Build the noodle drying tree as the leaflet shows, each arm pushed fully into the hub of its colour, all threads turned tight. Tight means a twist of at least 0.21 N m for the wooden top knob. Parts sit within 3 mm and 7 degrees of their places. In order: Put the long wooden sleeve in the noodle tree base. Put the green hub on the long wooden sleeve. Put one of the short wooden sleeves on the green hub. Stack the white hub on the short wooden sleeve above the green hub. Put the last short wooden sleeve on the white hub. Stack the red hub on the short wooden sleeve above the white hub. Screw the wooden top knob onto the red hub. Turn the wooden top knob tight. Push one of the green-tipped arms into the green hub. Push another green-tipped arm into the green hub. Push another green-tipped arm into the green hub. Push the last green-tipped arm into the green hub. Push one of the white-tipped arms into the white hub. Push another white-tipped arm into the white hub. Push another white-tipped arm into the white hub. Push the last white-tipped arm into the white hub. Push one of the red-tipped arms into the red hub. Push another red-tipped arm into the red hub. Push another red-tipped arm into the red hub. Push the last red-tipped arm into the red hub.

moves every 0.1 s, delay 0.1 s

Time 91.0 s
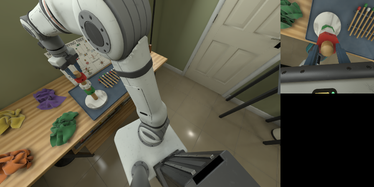C558 R410595343500600500522500598042e487518295

R501500499500437500500
R500499500500437500500
R500499500500437500500
R500500500500437500500
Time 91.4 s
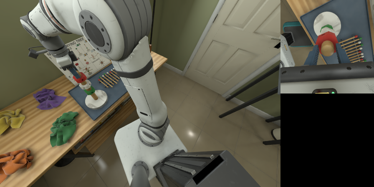C558 R410595343500600501440499580042e487517295

R500500500500437500500
R500500500500437500500
R500500500500437500500
R500500500500437500500
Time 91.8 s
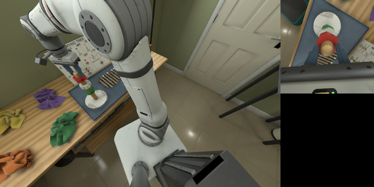C558 R410595343499600501400499504042e487517295

R500499500500437499500
R500500500500437499500
R500500500500437500500
R500500500500437500500
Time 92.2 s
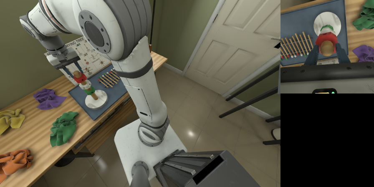C558 R410595343500600501434500425042e487518295

R501499500500437500500
R500500500500437500500
R500500500500438500500
R500500500500438500500
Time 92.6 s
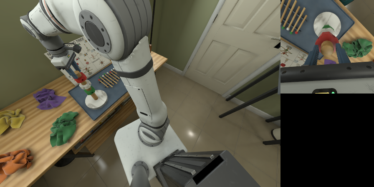C558 R410595343499600501516501401042e487517295

R500500500500437500500
R500500500500437500500
R500500500500437500500
R500499500500437500500
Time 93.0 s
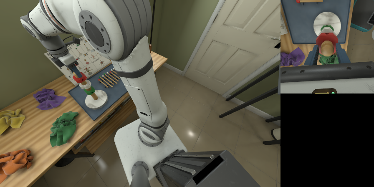C558 R410596343500600500586501450042e487518295

R500499500500437500500
R500500500500437500500
R500500500500441500500
R500500500500462500500
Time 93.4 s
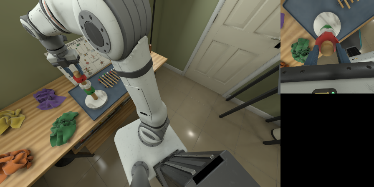C558 R410595343500600500594500535042e487518295

R500500500500484500500
hold
hold
R500500499500501500460
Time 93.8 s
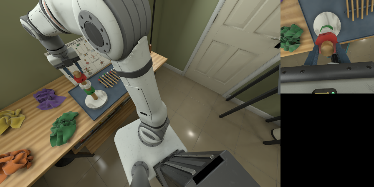C558 R410596343500600500576500565042e487518295

R501499499500501500460
R500499500500500500460
hold
R500500500500504501500
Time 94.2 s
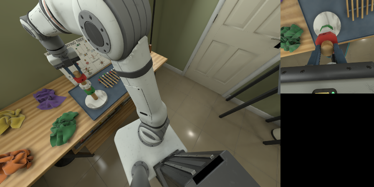C558 R410595343500600500576500565031e487518295

R500500500500523501500
R500500500500544500500
R500500500500556500500
R500500500500555500500
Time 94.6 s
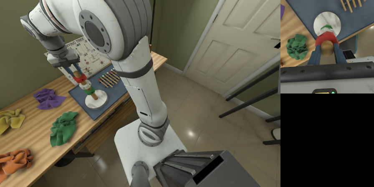C558 R410596343500600500596500529031e487517295

R500500500500543500500
R500500500500529500500
R500500500500521500500
R500500500500519500500
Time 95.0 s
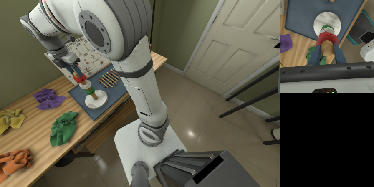C558 R410596343499600500597501475031e487517295

R500500500500519500500
R500500500500522500500
R500500500500535500500
R500500500500549500500
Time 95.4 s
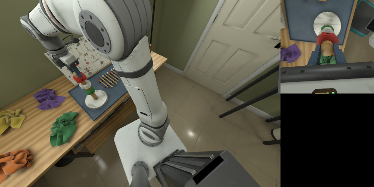C558 R410596343499600501585501447031e487517295

R500500500500556500500
R501500500500558500500
R501500500500558500500
R501500500500559500500
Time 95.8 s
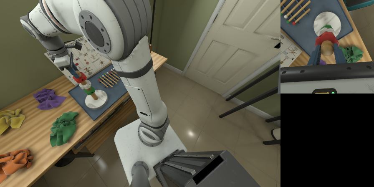C558 R410596343499600501522501403031e487517295

R501500500500559500500
R501500500500559500500
R501500500500558500500
R501500499500556500500
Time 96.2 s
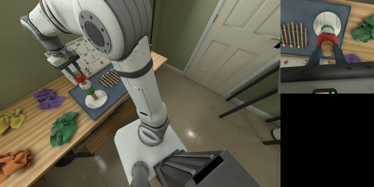C558 R410596343499600501444500417031e487517295

R501500499500543500500
R500500499500529500500
R500500499500521500500
R500500499500520500500
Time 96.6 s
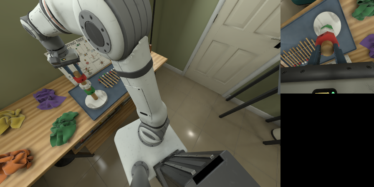C558 R410596343500600501409500459031e487517295

R500500499500519500500
R500500499500521500500
R500500499500534500500
R500500499500549500500
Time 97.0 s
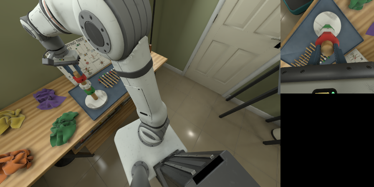C558 R410596343500600501401500489031e487517295

R500500499500557500500
R500500499500556500500
R500500499500543500500
R500500499500529501500
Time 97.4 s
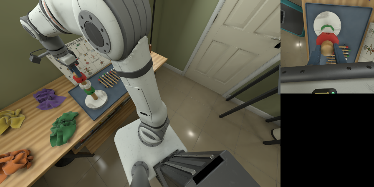C558 R410596343500600501420500560031e487518295

R500500499500521501500
R500500499500519500500
R500500499500519500500
R500500499500522500500
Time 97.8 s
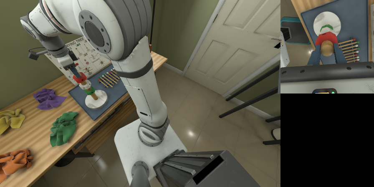C558 R410596343500600501442499581031e487517295

R500500500500535500500
R500500500500548500500
R500500500500556500500
R500500500500554500500
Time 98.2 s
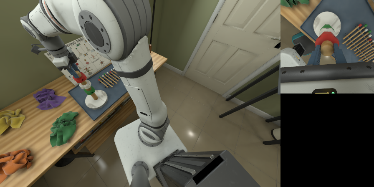C558 R410596343500600501492499600031e487518295

R500500500500536500500
R500500500500515500500
hold
hold
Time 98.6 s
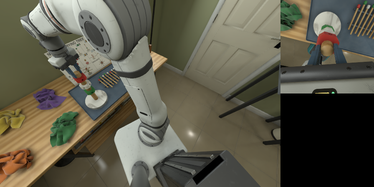C558 R410596343500600500534500594031e487518295

R500500500500500500511
hold
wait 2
R500500500500496500500
R500500500500475500500
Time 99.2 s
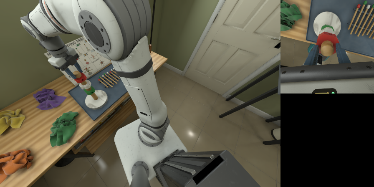C558 R410596343500600500534500594042e487518295

R500499500500453500500
R500499500500440500500
R500500500500437500500
R500500500500437500500
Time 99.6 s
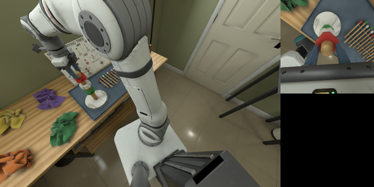C558 R410596343500600501480499598042e487518295

R500500500500437500500
R500499499500437500500
R500500499499437500500
R500500500499437500500
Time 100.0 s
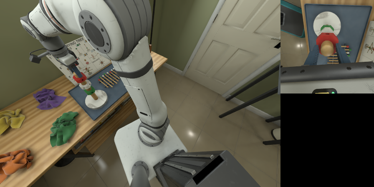C558 R410596343500600501412499547042e487517295

R500500501500437500500
R500500500500437500500
R501500499500437500500
R500500500500437500500
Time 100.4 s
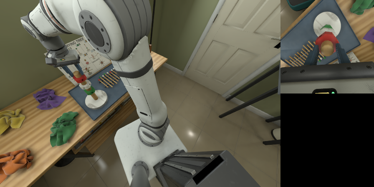C558 R410596343499600500408500461042e487518295

R500499500500437500500
R500499500500437500500
R500500500500437500500
R500500500500437500500
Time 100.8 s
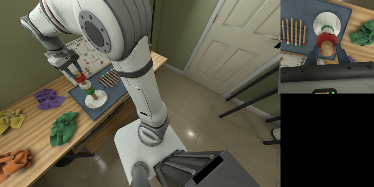C558 R410596343500600500472500404042e487518295

R500500500500438500500
R500500500500438500500
R500500500500437500500
R500500500500437500500
